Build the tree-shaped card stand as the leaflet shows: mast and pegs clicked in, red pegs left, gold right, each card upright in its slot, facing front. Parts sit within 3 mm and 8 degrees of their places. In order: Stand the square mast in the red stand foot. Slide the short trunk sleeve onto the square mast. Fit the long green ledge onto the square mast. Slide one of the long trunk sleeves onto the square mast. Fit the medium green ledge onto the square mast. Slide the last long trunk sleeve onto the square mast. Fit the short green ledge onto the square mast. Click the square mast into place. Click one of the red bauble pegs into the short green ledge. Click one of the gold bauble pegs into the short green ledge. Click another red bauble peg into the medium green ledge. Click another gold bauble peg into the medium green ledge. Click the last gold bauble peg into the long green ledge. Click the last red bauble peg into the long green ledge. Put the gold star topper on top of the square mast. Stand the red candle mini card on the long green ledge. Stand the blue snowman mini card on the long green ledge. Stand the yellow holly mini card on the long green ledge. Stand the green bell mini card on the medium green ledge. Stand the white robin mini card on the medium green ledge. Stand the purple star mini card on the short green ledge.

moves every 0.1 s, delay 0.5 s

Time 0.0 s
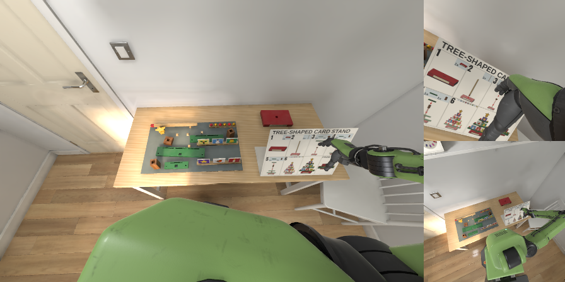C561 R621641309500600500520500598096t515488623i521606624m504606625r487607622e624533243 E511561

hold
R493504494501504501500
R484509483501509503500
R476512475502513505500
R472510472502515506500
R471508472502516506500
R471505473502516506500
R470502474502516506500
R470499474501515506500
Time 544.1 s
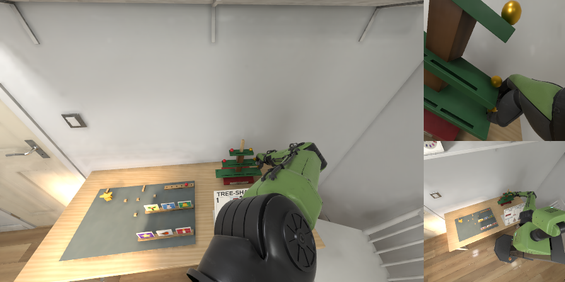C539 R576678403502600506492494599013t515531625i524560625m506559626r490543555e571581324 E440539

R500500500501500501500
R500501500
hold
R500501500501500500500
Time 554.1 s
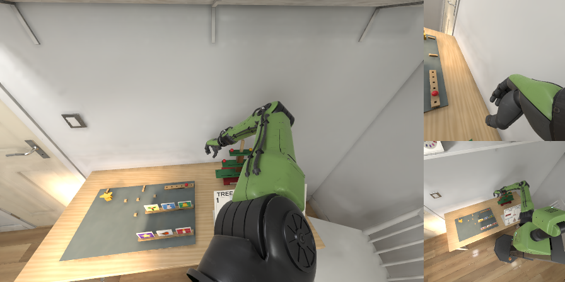C539 R499653406491600503434492575030t516525625i523569626m506569626r490540566e550558343 E440539

R501499501502503500500
hold
hold
R500499500
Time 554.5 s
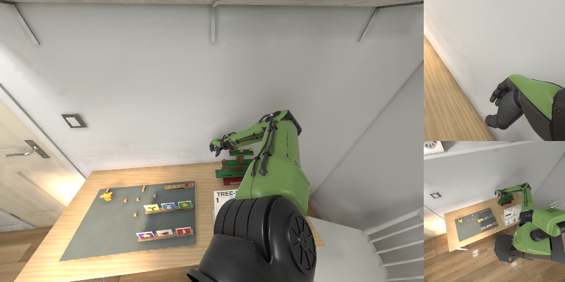C539 R504654412491598517455480587030t516525625i523569626m506569626r490540566e555563340 E440539

R500494500e500495500
R500487500e501487500
R500481499e501482499
R500482499e501483499
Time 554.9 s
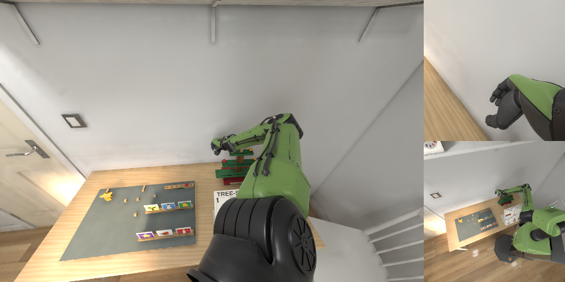C539 R505654413491597521459477588030t516525625i523569626m506569626r490540566e555564340 E440539

R500488499e501489500
hold
hold
hold
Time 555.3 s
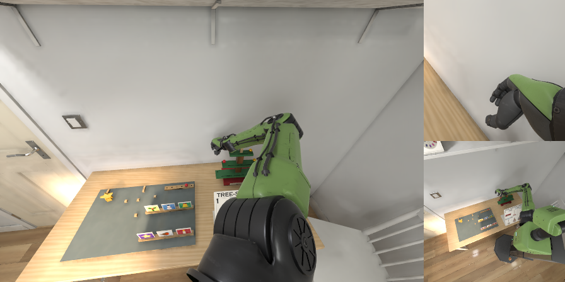C539 R505654413491597521459477588030t516525625i523569626m506569626r490540566e555562340 E440539

hold
hold
B500500503
B500500512
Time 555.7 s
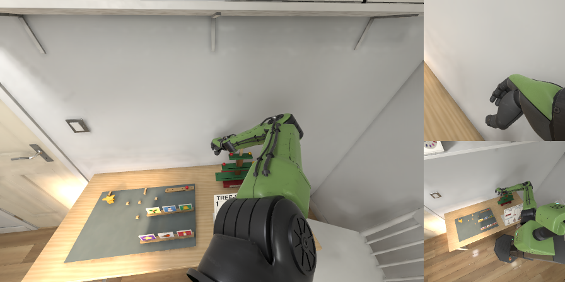C539 R505654413491597521459477588030t516525625i523569626m506569626r490540566e555564340 E440539

B500500527
R498500500 B500500541
R497500499 B500500552
B500500562
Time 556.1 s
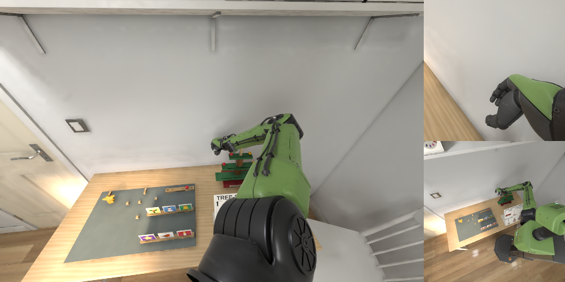C539 R505654413491597521459477588030t516525625i523569626m506569626r490540566e555564340 E440539

R499499499 B500500569
B500500573
R499499499 B500500575
B500500573
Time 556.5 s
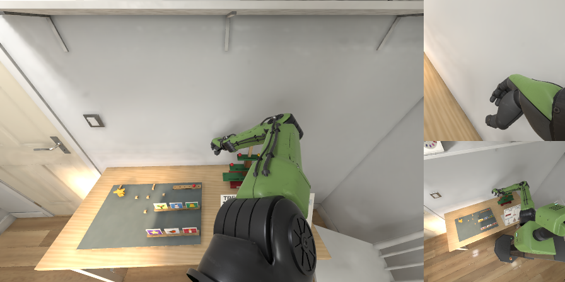C539 R505654413491597521459477588030t516525625i523569626m506569626r490540566e555563340 E440539

B500500569
B500500563
B500500554
R502500500 B500500542
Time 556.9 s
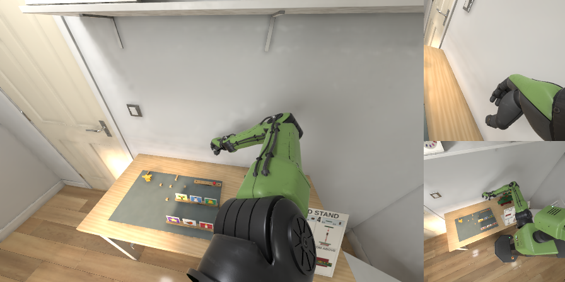C539 R504653413491597521459477588030t516525625i523569626m506569626r490540566e555563340 E440539

B500500528
B500500514
R502500500
hold
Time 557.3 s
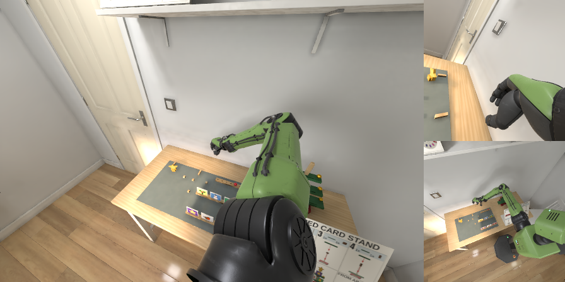C539 R505653413492597521459477588030t516525625i523569626m506569626r490540566e555563340 E440539

hold
hold
hold
R514510496502506498500t499498500i500502500m500502500
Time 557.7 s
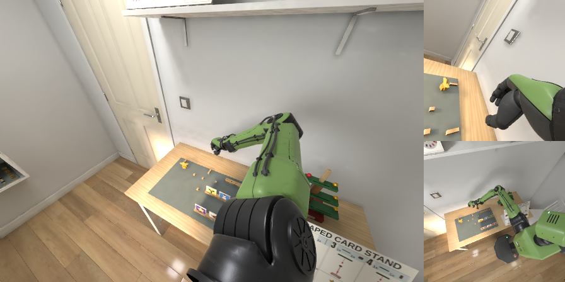C539 R505654413492597521459477588030t516525625i523569626m506569626r490540566e555563340 E440539

R529520491503513495500
R537524487504516494500
R538523484504517493500t500499500
R538523480503517492500
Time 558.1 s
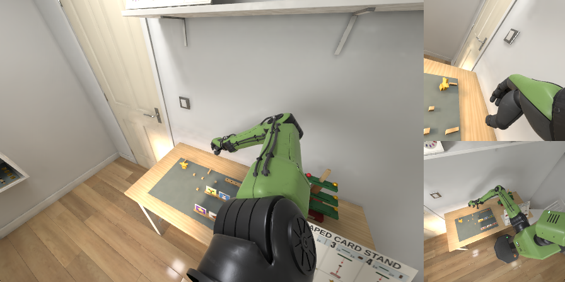C539 R505654413491597521459477588030t516525625i523569626m506569626r490540566e555564340 E440539

R537522476502517492500
R536520472501516491500
R536519469500516491500
R535518467500516490500
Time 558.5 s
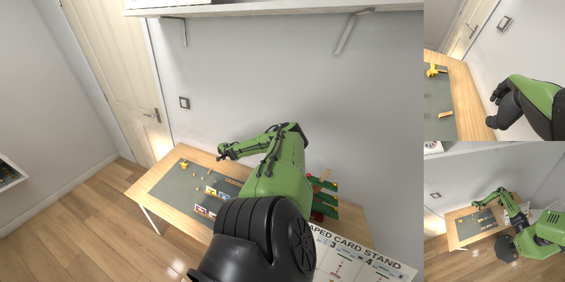C539 R520663408505596527477475594033t515523625i523571626m506571626r490540566e561572335 E440539

R533517465499516490500
R529515465498515491500
R523511468498512492500
R513506481499507495500
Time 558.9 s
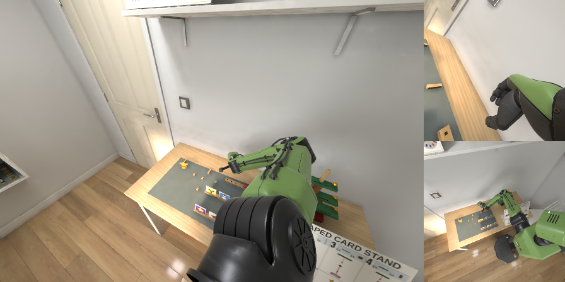C539 R536672397523594525498474597033t515523625i523571626m506571626r490540566e567580328 E440539

R505502493
hold
hold
hold
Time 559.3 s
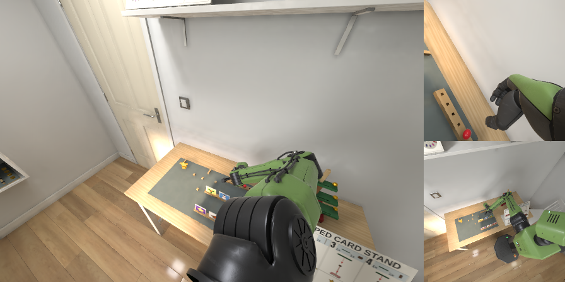C539 R550678382540590517515475596033t515523625i523571626m506571626r490540566e571588320 E440539

hold
R499500500
R499501501
hold
hold
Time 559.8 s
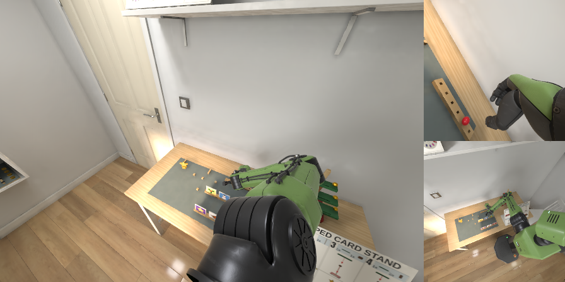C539 R551678380542589516517475595033t515523625i523571626m506571626r490540566e572589319 E440539

hold
R496516501496500502500
R493533502493500505500
R498538502493500507500
R506533502495500506500
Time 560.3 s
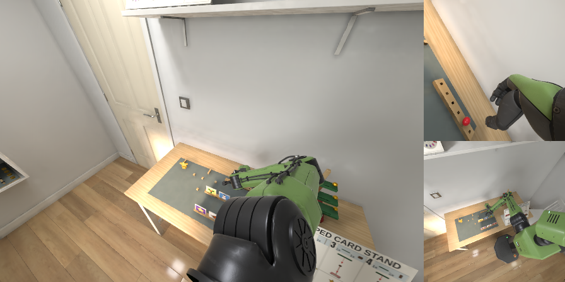C539 R551678381542589515517476595033t515523625i523571626m506571626r490540566e572590319 E440539

R508526501497501505500
R507520501498501504500
R505515501
R504510501499500501500
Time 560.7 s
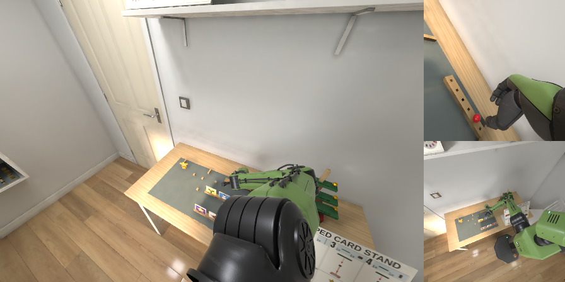C539 R549690381537593508518484597033t515523625i523571626m506571626r490540566e569600314 E440539

R502505500
hold
hold
Rt500505500i500494500m500495500
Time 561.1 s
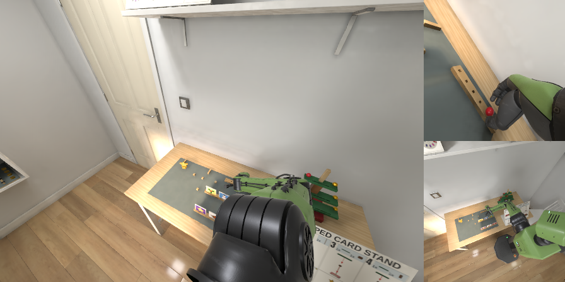C539 R552700381531595504520489597033t515523625i523571626m506571626r490540566e566607311 E440539

Rt500506500i500493500m500494500
R500500500t500506500i500493500m500494500
Rt500505499i500493499m500494499
Rt500505500i500493500m500494500
Ri500494500m500494500
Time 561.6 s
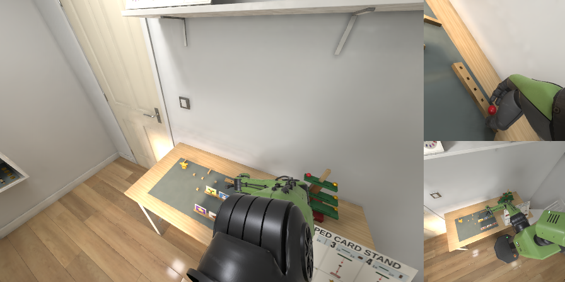C539 R553701381531595503520490597032t515524625i523570626m506570626r490540566e565607311 E440539

R500500500t500499500i500500499m500495500
Rt500504499i500498499m500498499
Rt501510497i499495498m500497498r500500498
Rt501511497r500500497
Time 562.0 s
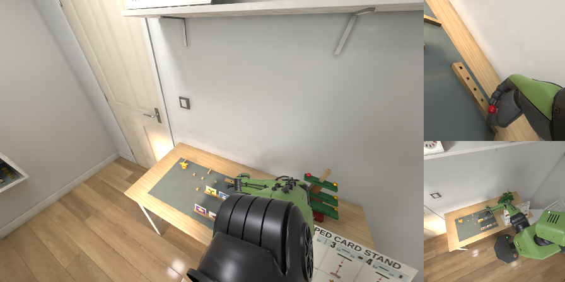C539 R553701381531595503520490597017t515530624i524561626m506562625r490540566e565608311 E440539

Rm500497498
R500500500500500500500m500496498r500500497
Ri499494498r500500497
hold
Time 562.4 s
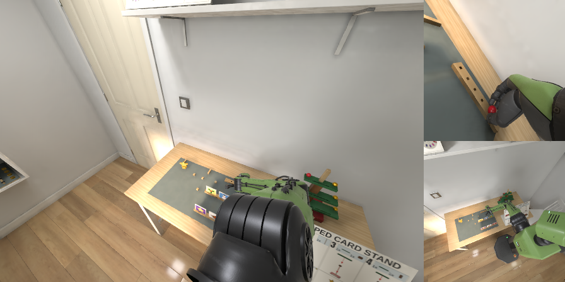C539 R553701382531595504520490597015t515530625i524560625m506560626r490540566e565607311 E440539

Rr500500497
Rt501510497
R500496500r500501497e500495500
R500490500m500495498e500490500
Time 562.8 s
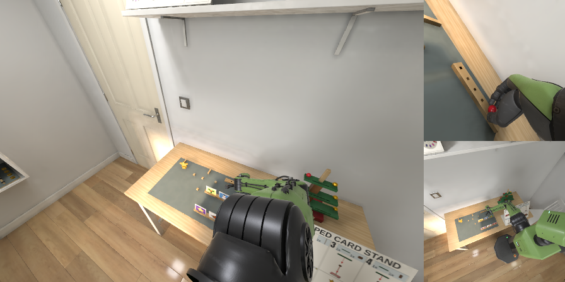C539 R553701382531595504520490597014t515531624i524560626m506561625r490540562e565607311 E440539

R500487500i499494498r500501498e500487500
R500491499r500501498e500491500
hold
R500500500r499501499
hold
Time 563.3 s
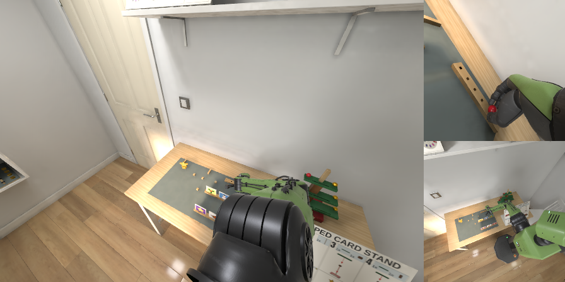C539 R553701381531595504520490597014t515531624i524560625m506561625r490541558e565607311 E440539

hold
hold
R500497499
R500494499501500500500
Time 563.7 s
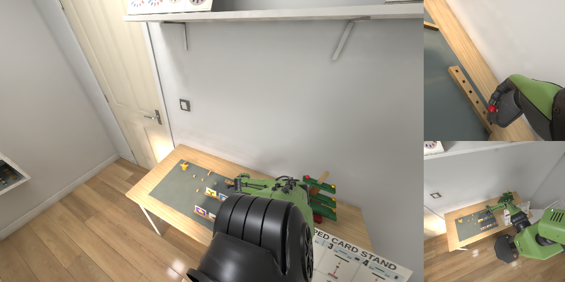C539 R553701381531595504520490597014t515531624i524559625m507560625r490542556e565608311 E440539

R500491500
R499488499502500500500
R499482499503499499500
R500476499503498498500
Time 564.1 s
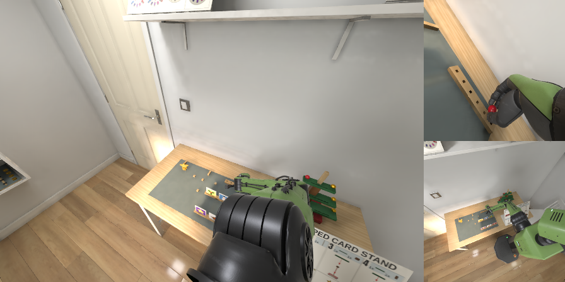C539 R553700381531595504520490597014t515531624i524559625m507560625r489543556e566607311 E440539

R504469499504497498500
R509465502505495498500
R519472511503492498500t501512497i499493498
R526483518499491497500
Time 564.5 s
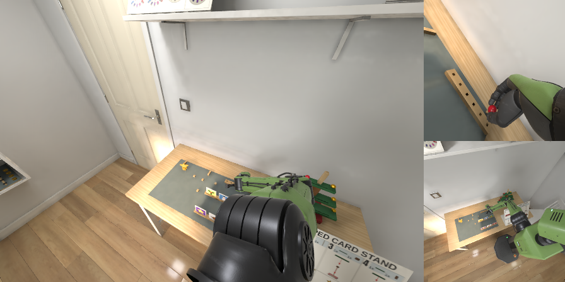C539 R553695381531595507520486597014t515531624i524559625m507560625r489543556e569602313 E440539

R519492514498494498500
hold
hold
R500499499
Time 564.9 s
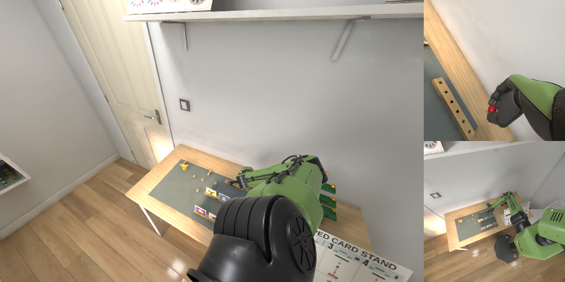C539 R557681384533593516511480597014t515531624i524559625m507560625r489543556e573583322 E440539

hold
R499499501500500500500
R494496504500499500500
R489493507501497501500
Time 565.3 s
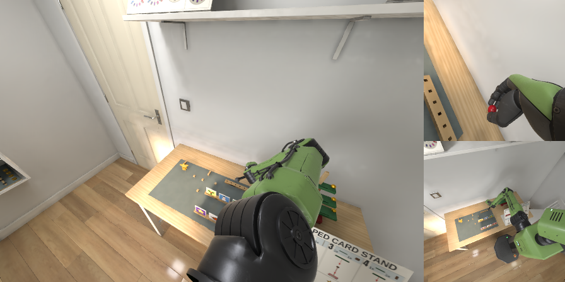C539 R562679387534593516505481598014t515531624i524559625m507560625r489543556e572577325 E440539

R483489510501496502500
R478487513501495502500
R473486513501494502500
R473488511500494502500
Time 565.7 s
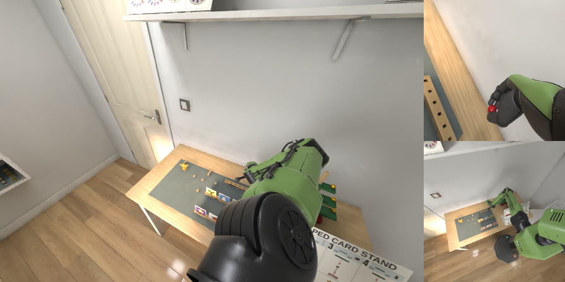C539 R561679388534593517505480598014t515531624i524559625m507560625r489543556e571576326 E440539

R483493506500496502500
R494497502
hold
hold
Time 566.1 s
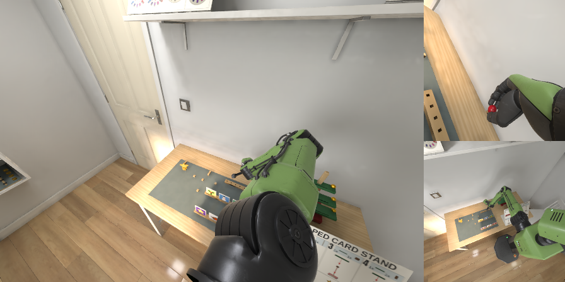C539 R552673393529593521498479598014t515531624i524559625m507560625r489543556e566571332 E440539

hold
B500500491
B500500475
B500500456
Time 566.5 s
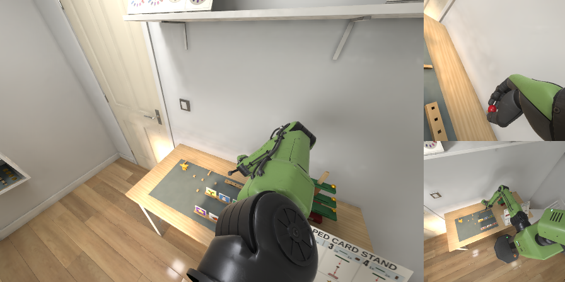C539 R547672395527594522495479598014t515531624i524559625m507560625r489543556e563568334 E440539

R503500499 B500500443
Rt503512497 B500500436
B500500435
R499499500 B500500439
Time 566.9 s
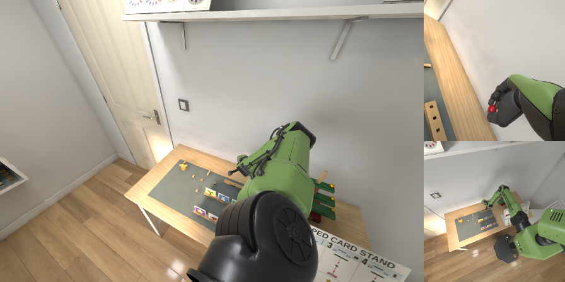C539 R548672395527594522495479598014t515531624i524559625m507560625r489543556e564568334 E440539

B500500449
B500500464
R499500500t501509497i498494498m499496498 B500500482
R498500500t501508498
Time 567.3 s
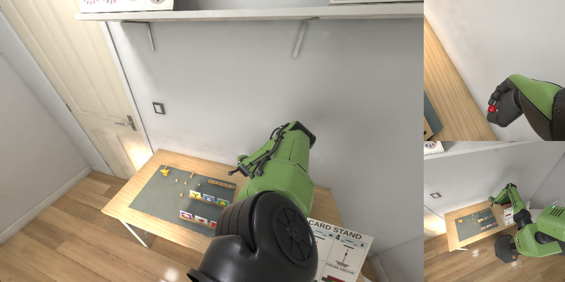C539 R548672395527594522495479598014t516531624i524559625m507560625r489543556e563568334 E440539

R497499500m500497499
hold
R500500499
hold
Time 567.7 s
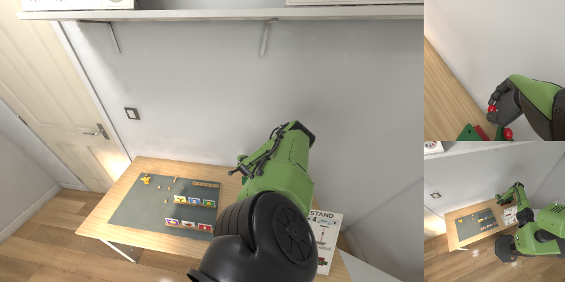C539 R548672395527594522495479598014t516531624i524559625m506560625r489543556e562568335 E440539

hold
hold
hold
R500503500e500503500
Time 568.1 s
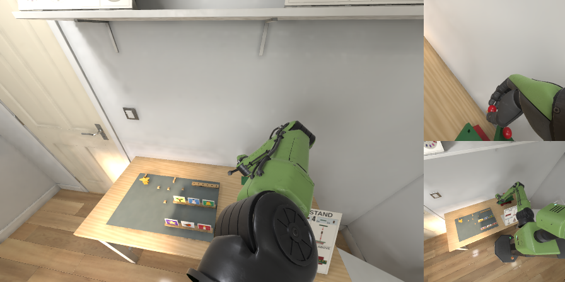C539 R547672395527594522495479598014t516531624i523559625m506560625r489543556e563568334 E440539

R500510500e500511500
R500518500e501519499
R500521500e499520501
R500517500e498516502
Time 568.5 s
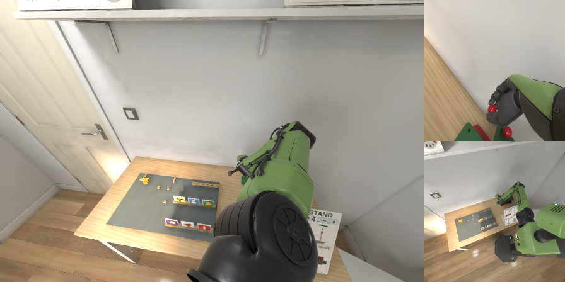C539 R547672395527594522495479598014t516531624i523559625m507560625r489543556e563568334 E440539

R499509500t500509498e499509501
Re500503500
hold
hold
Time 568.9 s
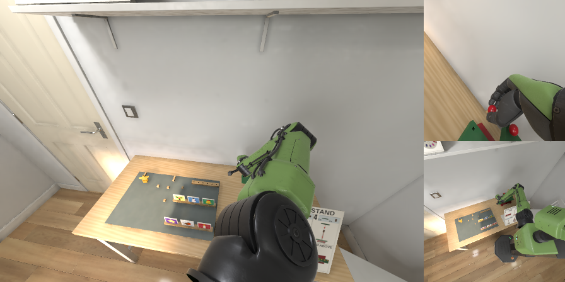C539 R547672395527594522495479598014t516531624i523559625m507560625r489543556e563568334 E440539

hold
R508504495498500499500
R515507490496500498500
R512510493495498499500
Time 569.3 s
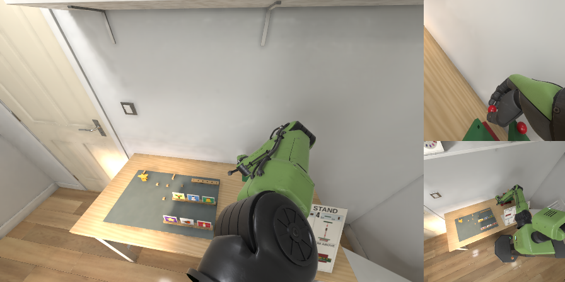C539 R547672395527594522495479598014t515531625i523559625m507560625r489543556e563568335 E440539

R505512498495496501500
R502512500497497502500
R500511501
R499510500
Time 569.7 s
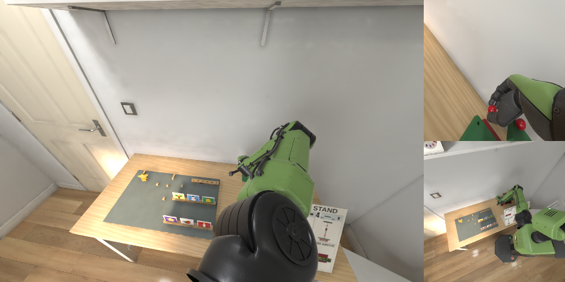C539 R551673393528594519494481598014t515531625i523559625m507560625r489543556e563567335 E440539

R499508500
R498504500
hold
hold
